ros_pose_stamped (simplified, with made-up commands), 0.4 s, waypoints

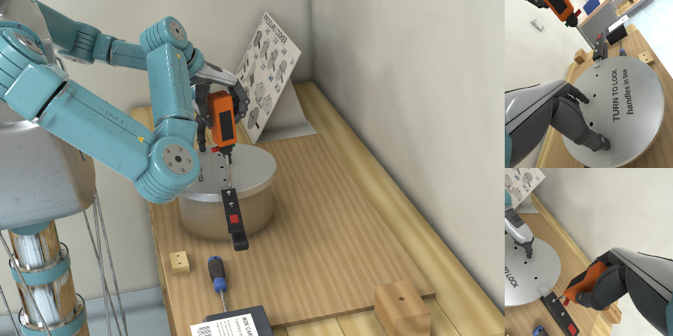R 414 -76 341, 0 0 -100, 100 9 0, 36, tips 14 22 124, 21 72 126, 4 73 125. L 446 134 159, 0 0 -100, -39 92 -1, 55, tips 16 1 125, 15 -94 126, 7 -43 72. Base. Camera 34 -1503 994, 26 85 -46, 94 -33 -7
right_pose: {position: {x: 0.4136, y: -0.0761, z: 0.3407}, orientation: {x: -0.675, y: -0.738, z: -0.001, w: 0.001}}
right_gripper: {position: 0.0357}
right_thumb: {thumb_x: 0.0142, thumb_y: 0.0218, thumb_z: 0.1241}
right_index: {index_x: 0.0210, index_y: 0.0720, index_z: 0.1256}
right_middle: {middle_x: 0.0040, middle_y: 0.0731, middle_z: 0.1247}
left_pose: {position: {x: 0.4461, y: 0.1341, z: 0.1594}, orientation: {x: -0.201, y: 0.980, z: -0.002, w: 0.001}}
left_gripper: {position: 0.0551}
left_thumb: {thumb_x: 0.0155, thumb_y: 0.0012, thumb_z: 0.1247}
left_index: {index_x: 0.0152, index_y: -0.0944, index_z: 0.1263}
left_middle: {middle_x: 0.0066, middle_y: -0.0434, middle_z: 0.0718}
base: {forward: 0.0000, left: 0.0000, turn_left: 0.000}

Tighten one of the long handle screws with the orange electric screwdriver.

right_pose: {position: {x: 0.4113, y: -0.0731, z: 0.3365}, orientation: {x: -0.675, y: -0.738, z: 0.000, w: 0.001}}
right_gripper: {position: 0.0210}
right_thumb: {thumb_x: 0.0190, thumb_y: 0.0579, thumb_z: 0.1110}
right_index: {index_x: 0.0201, index_y: 0.0454, index_z: 0.1172}
right_middle: {middle_x: 0.0039, middle_y: 0.0624, middle_z: 0.1215}
left_pose: {position: {x: 0.4442, y: 0.1356, z: 0.1506}, orientation: {x: -0.201, y: 0.980, z: -0.002, w: -0.001}}
left_gripper: {position: 0.0355}
left_thumb: {thumb_x: 0.0154, thumb_y: -0.0097, thumb_z: 0.1258}
left_index: {index_x: 0.0150, index_y: -0.0856, index_z: 0.1276}
left_middle: {middle_x: 0.0066, middle_y: -0.0434, middle_z: 0.0673}
